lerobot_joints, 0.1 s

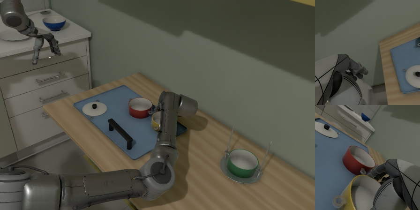R joints 56 49 -33 71 89 -60 -31, 811 -297 34, 15 17 -97, 64 74 22, 104, tips 8 -14 131, 26 112 133, 7 113 134, -12 110 131. L joints 96 66 -66 91 -100 81 -133, 666 196 271, 0 0 -100, -100 0 0, 104, tips 9 10 133, 25 -112 135, 6 -113 135, -11 -113 131. Torso joints 592. Base. Camera -154 -698 830, 75 34 -56, 45 -89 7
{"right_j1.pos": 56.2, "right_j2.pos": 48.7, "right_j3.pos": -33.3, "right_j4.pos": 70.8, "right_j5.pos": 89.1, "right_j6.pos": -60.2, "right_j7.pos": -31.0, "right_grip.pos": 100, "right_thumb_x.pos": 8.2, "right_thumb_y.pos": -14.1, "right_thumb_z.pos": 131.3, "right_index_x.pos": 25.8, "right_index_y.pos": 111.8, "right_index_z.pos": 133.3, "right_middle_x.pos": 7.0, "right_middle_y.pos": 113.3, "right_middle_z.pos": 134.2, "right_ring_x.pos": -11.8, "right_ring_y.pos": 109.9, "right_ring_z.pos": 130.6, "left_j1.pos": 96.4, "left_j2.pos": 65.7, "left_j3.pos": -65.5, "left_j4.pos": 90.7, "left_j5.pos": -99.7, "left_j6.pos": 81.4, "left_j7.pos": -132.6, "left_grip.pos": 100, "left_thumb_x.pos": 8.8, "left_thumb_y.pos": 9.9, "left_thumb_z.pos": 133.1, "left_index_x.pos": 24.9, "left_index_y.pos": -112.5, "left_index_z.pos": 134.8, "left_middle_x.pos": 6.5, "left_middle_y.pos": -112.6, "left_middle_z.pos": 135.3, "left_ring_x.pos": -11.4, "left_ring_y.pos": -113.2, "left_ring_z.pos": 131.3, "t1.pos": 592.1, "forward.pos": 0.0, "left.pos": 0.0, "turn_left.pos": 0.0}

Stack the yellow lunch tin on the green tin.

{"right_j1.pos": 57.4, "right_j2.pos": 49.8, "right_j3.pos": -33.2, "right_j4.pos": 71.7, "right_j5.pos": 88.9, "right_j6.pos": -61.7, "right_j7.pos": -28.9, "right_grip.pos": 92, "right_thumb_x.pos": 13.2, "right_thumb_y.pos": 18.3, "right_thumb_z.pos": 136.8, "right_index_x.pos": 25.3, "right_index_y.pos": 96.3, "right_index_z.pos": 136.3, "right_middle_x.pos": 7.3, "right_middle_y.pos": 97.4, "right_middle_z.pos": 135.1, "right_ring_x.pos": -11.6, "right_ring_y.pos": 94.9, "right_ring_z.pos": 132.4, "left_j1.pos": 96.4, "left_j2.pos": 65.8, "left_j3.pos": -65.5, "left_j4.pos": 90.8, "left_j5.pos": -99.7, "left_j6.pos": 81.4, "left_j7.pos": -132.6, "left_grip.pos": 100, "left_thumb_x.pos": 8.8, "left_thumb_y.pos": 9.9, "left_thumb_z.pos": 133.1, "left_index_x.pos": 24.9, "left_index_y.pos": -112.5, "left_index_z.pos": 134.8, "left_middle_x.pos": 6.5, "left_middle_y.pos": -112.6, "left_middle_z.pos": 135.3, "left_ring_x.pos": -11.4, "left_ring_y.pos": -113.2, "left_ring_z.pos": 131.3, "t1.pos": 592.1, "forward.pos": 0.0, "left.pos": 0.0, "turn_left.pos": 0.0}
